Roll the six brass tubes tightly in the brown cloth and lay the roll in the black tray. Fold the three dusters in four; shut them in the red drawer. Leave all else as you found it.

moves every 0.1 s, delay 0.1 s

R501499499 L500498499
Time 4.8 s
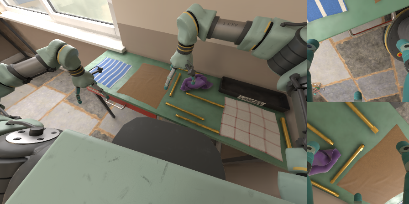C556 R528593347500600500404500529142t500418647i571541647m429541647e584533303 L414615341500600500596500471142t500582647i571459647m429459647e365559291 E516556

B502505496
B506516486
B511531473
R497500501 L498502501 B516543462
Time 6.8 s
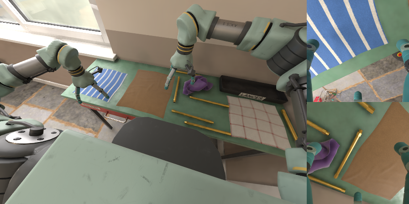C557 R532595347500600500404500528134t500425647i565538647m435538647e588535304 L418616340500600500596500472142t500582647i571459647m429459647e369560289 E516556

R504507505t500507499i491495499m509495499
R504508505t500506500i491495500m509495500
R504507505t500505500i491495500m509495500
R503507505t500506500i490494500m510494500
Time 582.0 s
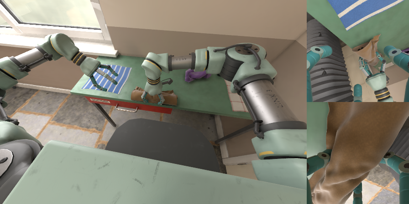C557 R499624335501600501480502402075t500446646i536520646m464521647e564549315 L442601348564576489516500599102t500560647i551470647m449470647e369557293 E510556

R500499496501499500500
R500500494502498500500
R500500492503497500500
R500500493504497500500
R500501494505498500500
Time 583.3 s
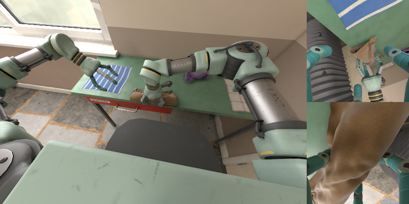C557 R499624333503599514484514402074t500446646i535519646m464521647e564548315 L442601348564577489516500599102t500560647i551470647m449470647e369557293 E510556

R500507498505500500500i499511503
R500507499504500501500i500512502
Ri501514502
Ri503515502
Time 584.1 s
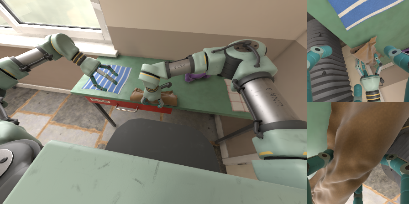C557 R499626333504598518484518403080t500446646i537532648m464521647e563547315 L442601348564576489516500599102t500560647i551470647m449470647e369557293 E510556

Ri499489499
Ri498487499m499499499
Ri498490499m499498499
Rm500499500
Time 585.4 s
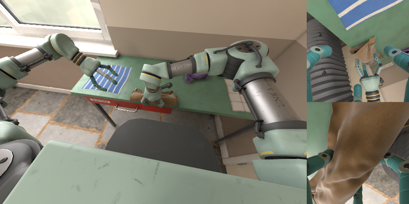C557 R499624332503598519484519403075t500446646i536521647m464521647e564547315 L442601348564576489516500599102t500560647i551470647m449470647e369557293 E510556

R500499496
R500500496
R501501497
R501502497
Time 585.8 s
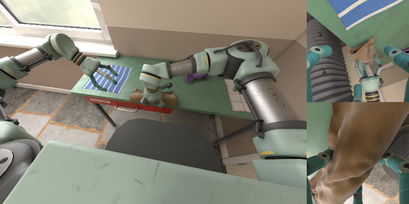C557 R498624332503598519484519403075t500446646i535520647m464521647e564547315 L442601348564576489516500599102t500560647i551470647m449470647e369557293 E510556

R501503498
R501503498
R501503498
R500503499
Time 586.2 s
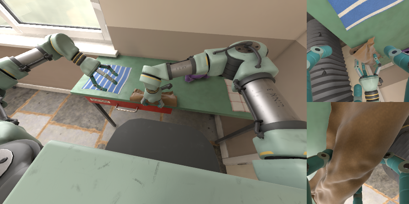C557 R498625332503598519484519403075t500445646i535520647m464520647e564548315 L442601348564576489516500599102t500560647i551470647m449470647e369557293 E510556

R500501499
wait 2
R501499499
R501498500
R501498501
R501498501
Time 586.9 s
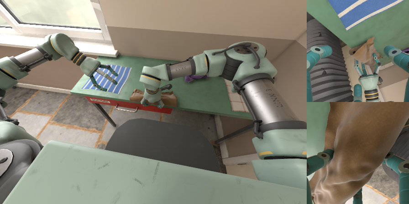C557 R498626332503598519484519403075t500446646i535520647m464520647e564549315 L442601348564576489516500599102t500560647i551470647m449470647e369557293 E510556

R501498501
hold
hold
hold
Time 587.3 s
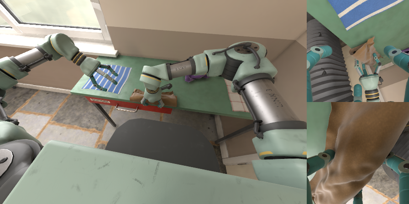C557 R498626332503598519484519403074t500447646i535520647m464521647e564548315 L442601348564576489516500599102t500560647i551470647m449470647e369557293 E510556

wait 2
Rt500519500
hold
Rm500499500
hold
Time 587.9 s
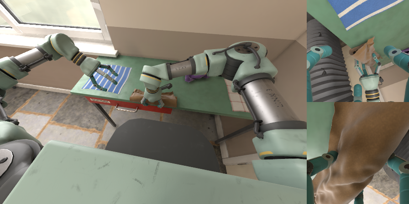C557 R499626332503598519484519403073t500453647i535524647m464524647e564548315 L442601348564576489516500599102t500560647i551470647m449470647e369557293 E510556

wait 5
Ri500496500
hold
R501499499500500500500
R501500498502500500500
R501500498503500500500
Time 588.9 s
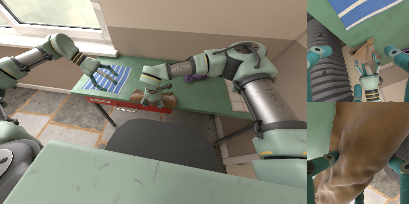C557 R499626332503598519484519403073t500455648i536525647m463525647e564548315 L442601348564576489516500599102t500560647i551470647m449470647e369557293 E510556

R500500498504500500500
R500500499504500499500
R500500499504500499500
R501500499504500499500
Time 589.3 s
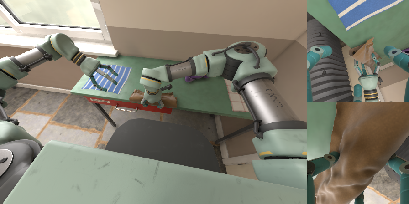C557 R498626332503597523484523404072t500456648i536525647m463525647e564548315 L442601348564576489516500599102t500560647i551470647m449470647e369557293 E510556

R501500498504500500500
R501500498504500500500
R501501498504500500500
R501501499504500499500
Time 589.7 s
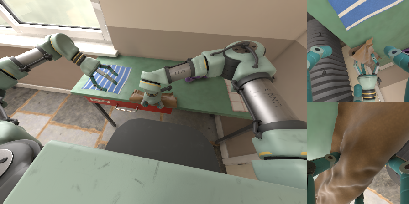C557 R499627332504596527484527405071t500457648i536525647m463525647e563548315 L442601348564576489516500599102t500560647i551470647m449470647e369557293 E510556

R501501499504500499500
hold
R500499499502500500500
R500499499
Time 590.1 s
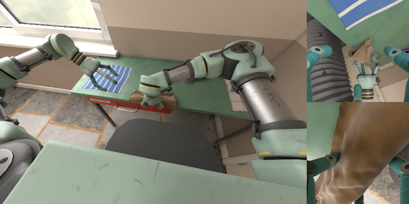C557 R499627332505595531484532406071t500458648i536525647m463525647e562548315 L442601348564576489516500599102t500560647i551470647m449470647e369557293 E510556

hold
hold
Rt500513499
Rt500516499
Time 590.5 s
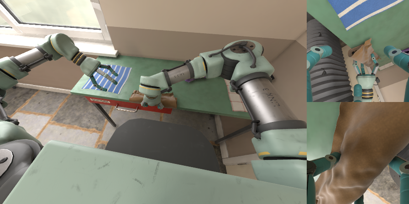C557 R499627332505595532484533407071t500458648i536525647m463525647e562548315 L442601348563577489516500599102t500560647i551470647m449470647e369557293 E510556

Rt500518499
Rt500524496
Rt500528493
Rt500531489
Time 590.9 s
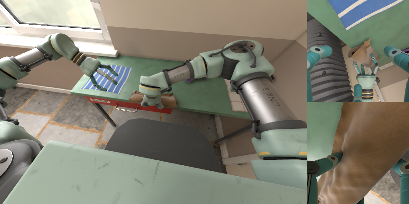C557 R498627333505594532484533407068t500462649i536526647m464526647e562548315 L442601348564576489517500599102t500560647i551470647m449470647e369557293 E510556

Rt500518494
Rt500502499
Rt500497501
Rt500497501
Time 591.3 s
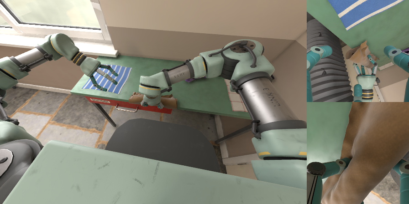C557 R498627333505594533484533407057t500478645i536524647m464524647e562547315 L442601348564576489516500599102t500560647i551470647m449470647e369557293 E510556

Rt500498501
hold
hold
hold
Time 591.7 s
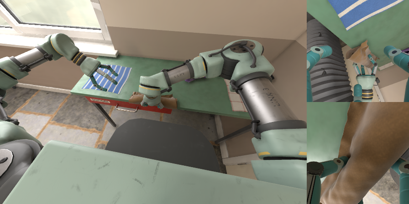C557 R498627332505594533484533407059t500473647i536523647m464523647e561547315 L442601348564576489516500599102t500560647i551470647m449470647e369557293 E510556

hold
R501499499500500500500
R501498499501500500500
Rt500501500
hold
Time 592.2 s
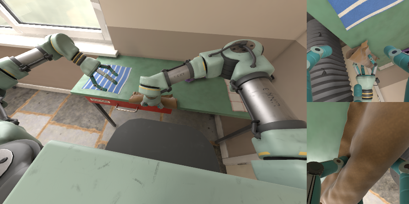C557 R498627332505594533484534407059t500473647i536523647m464522647e561547315 L442601348564576489516500599102t500560647i551470647m449470647e369557293 E510556

hold
hold
Rt500511500
Rt500512500
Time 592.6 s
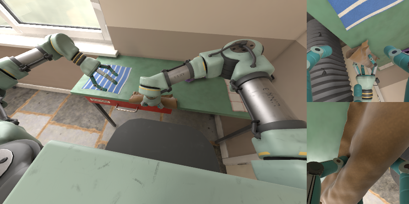C557 R498627332505594534484534407059t500472647i536523647m464522647e561547315 L442601348564576489516500599102t500560647i551470647m449470647e369557293 E510556

Rt500512499
hold
R501501498
hold
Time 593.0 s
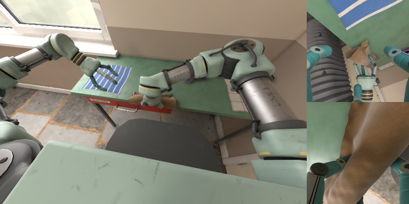C557 R498626333505594534484535407057t500476649i536523647m464523647e561547315 L442601348564576489516500599102t500560647i551470647m449470647e369557293 E510556

hold
hold
hold
hold
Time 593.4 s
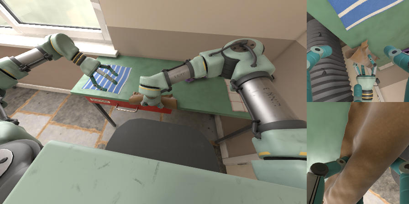C557 R498626333505594534484535408057t500476649i536523647m464523647e561547315 L442601348564576489516500599102t500560647i551470647m449470647e369557293 E510556

hold
hold
hold
hold
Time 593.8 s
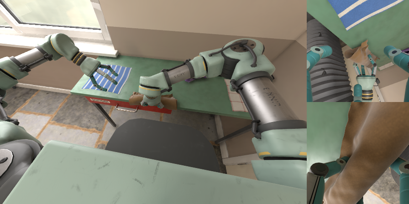C557 R498626333505594534484535408057t500476649i536523647m464523647e561547315 L442601348564576489516500599102t500560647i551470647m449470647e369557293 E510556

hold
hold
hold
hold
hold
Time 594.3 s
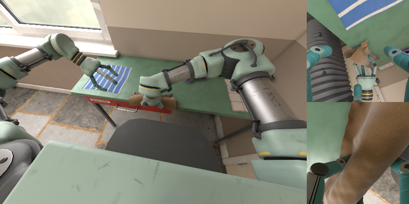C557 R498626333505594534484535408057t500476649i536523647m464523647e561547315 L442601348564576489516500599102t500560647i551470647m449470647e369557293 E510556

hold
hold
hold
hold
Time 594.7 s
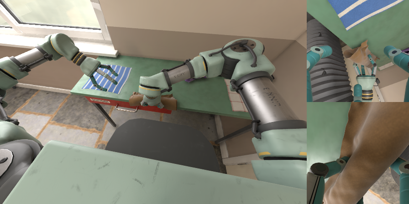C557 R498626333505594534484535408057t500476649i536523647m464523647e561547315 L442601348564576489516500599102t500560647i551470647m449470647e369557293 E510556

hold
hold
hold
hold
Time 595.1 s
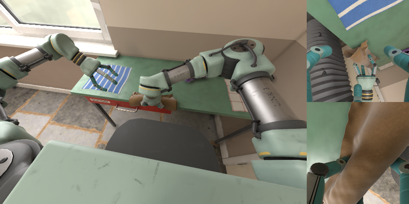C557 R498626333505594534484535408057t500476649i536523647m464523647e561547315 L442601348564576489516500599102t500560647i551470647m449470647e369557293 E510556

hold
hold
hold
hold
hold
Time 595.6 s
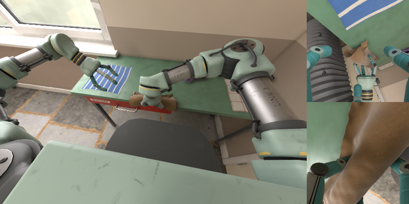C557 R498626333505594534484535408057t500476649i536523647m464523647e561547315 L442601348564576489516500599102t500560647i551470647m449470647e369557293 E510556

hold
hold
hold
hold
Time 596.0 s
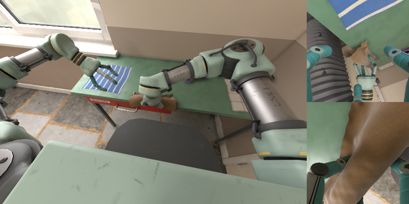C557 R498626333505594534484535408057t500476649i536523647m464523647e561547315 L442601348564576489516500599102t500560647i551470647m449470647e369557293 E510556

hold
hold
hold
hold
hold
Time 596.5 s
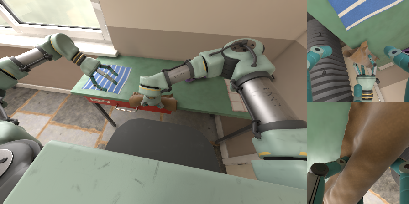C557 R498626333505594534484535408057t500477649i536523647m464523647e561547315 L442601348564576489516500599102t500560647i551470647m449470647e369557293 E510556

hold
hold
hold
hold
hold
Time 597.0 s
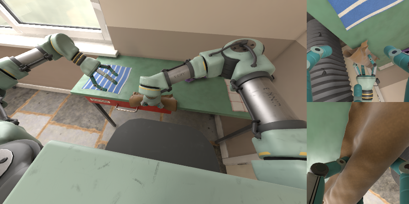C557 R498626333505594534484535408057t500477649i536523647m464523647e561547315 L442601348564576489516500599102t500560647i551470647m449470647e369557293 E510556

hold
hold
hold
hold
hold
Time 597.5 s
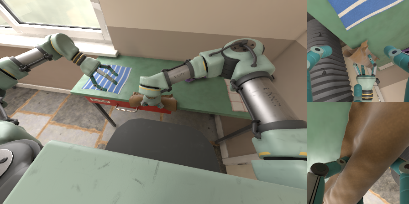C557 R498626333505594534484535408057t500477649i536523647m464523647e561547315 L442601348564576489516500599102t500560647i551470647m449470647e369557293 E510556

hold
hold
hold
hold
hold
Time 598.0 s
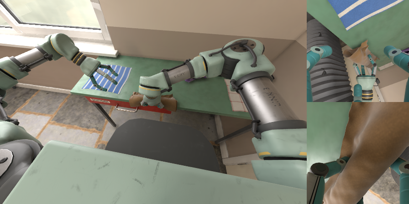C557 R498626333505594534484535408057t500477649i536523647m464523647e561547315 L442601348564576489516500599102t500560647i551470647m449470647e369557293 E510556

hold
hold
hold
hold
hold
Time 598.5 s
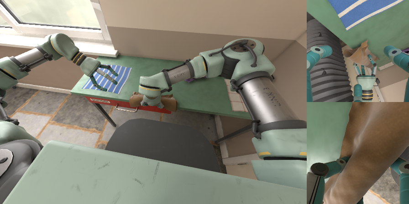C557 R498626333505594534484535408057t500477649i536523647m464523647e561547315 L442601348564576489516500599102t500560647i551470647m449470647e369557293 E510556

hold
hold
hold
hold
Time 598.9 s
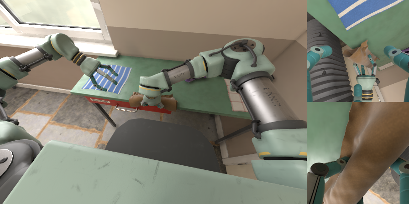C557 R498626333505594534484535408056t500477649i536523647m464523647e561547315 L442601348564576489516500599102t500560647i551470647m449470647e369557293 E510556

hold
hold
hold
hold
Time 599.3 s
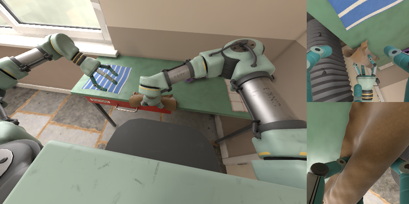C557 R498626333505594534484535408056t500477649i536523647m464523647e561547315 L442601348564576489516500599102t500560647i551470647m449470647e369557293 E510556

hold
hold
hold
hold
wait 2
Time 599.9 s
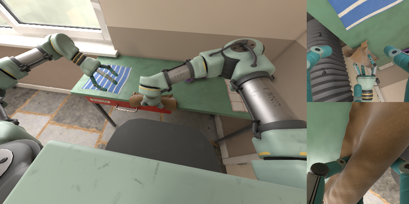C557 R498626333505594534484535408056t500477649i536523647m464523647e561547315 L442601348564576489516500599102t500560647i551470647m449470647e369557293 E510556

hold
hold
hold
hold
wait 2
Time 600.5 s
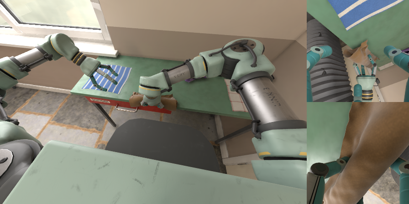C557 R498626333505594534484535408056t500477649i536523647m464523647e561547315 L442601348564576489516500599102t500560647i551470647m449470647e369557293 E510556

hold
hold
hold
hold
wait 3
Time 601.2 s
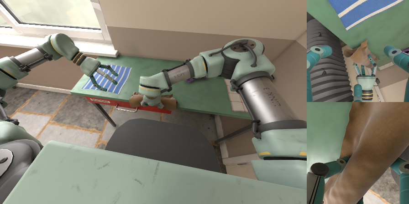C557 R498626333505594534484535408056t500477649i536523647m464523647e561547315 L442601348564576489516500599102t500560647i551470647m449470647e369557293 E510556

hold
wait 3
R501500497501500500500
R501500497502500499500
R501499497504500499500
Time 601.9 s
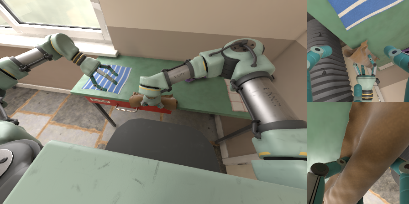C557 R498626333505594535484535408056t500477649i536523647m464523647e561547315 L442601348564576489516500599102t500560647i551470647m449470647e369557293 E510556

R501499497504500499500
R501498497505500499500
R501497498505500499500
hold
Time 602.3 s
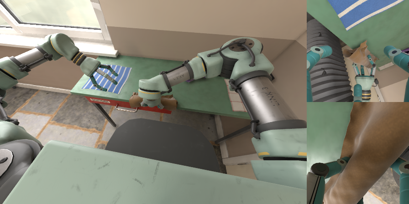C556 R497625332506592539485539409056t500477649i536524647m464523647e559545316 L441600348564576490516500599102t500560647i551470647m449470647e368556293 E510556

R500497499
hold
hold
hold
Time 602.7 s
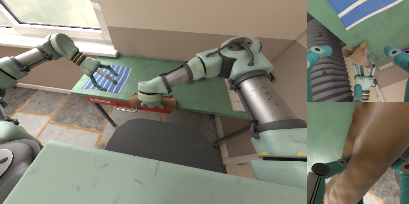C556 R497625332507591542486542410056t500478649i536524647m464524647e558545316 L441600348564576490516500599102t500560647i551470647m449470647e368556293 E510556

hold
hold
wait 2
Rt500512498
hold
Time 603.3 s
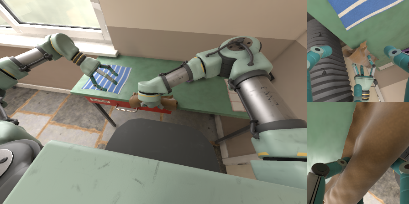C557 R498626332507591542485542411056t500478649i536524647m464524647e559545315 L442601348564576489516500599102t500560647i551470647m449470647e369557293 E510556

Rt500514497
Rt500518494
Rt500510497
Rt500505498
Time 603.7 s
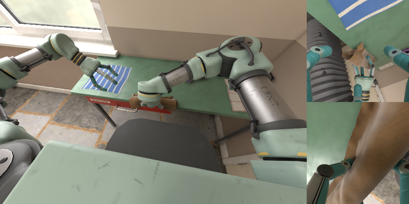C557 R498626332507591542485542411051t500486649i536523647m464523647e559545315 L442601348564576489516500599102t500560647i551470647m449470647e369557293 E510556

hold
hold
Rt500504498
hold
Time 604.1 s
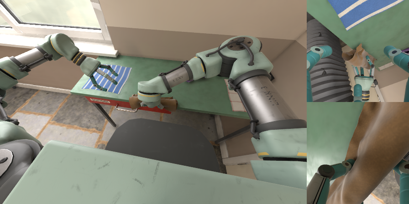C557 R498626332507591542485542411050t500486648i536523647m464523647e559545315 L442601348564576489516500599102t500560647i551470647m449470647e369557293 E510556

hold
hold
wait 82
R501498499501500500500
R501497499
